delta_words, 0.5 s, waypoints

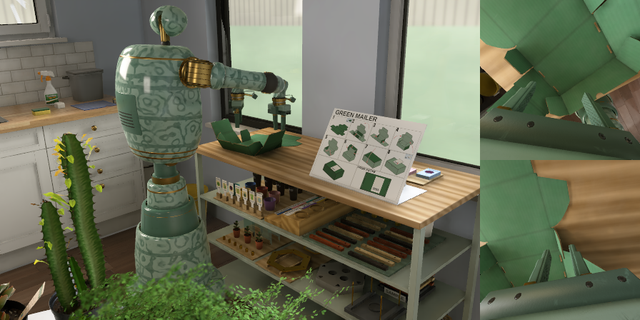R 174 572 2253, 0 100 -2, 72 -1 -70, 36. L -28 548 2292, -1 100 0, -12 0 -99, 90. Base. Camera 677, -1 31 95, 100 4 0

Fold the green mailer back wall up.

R down 3 away 1 tipaway 0 L right 20 down 60 near 23 cw 34 B500500500
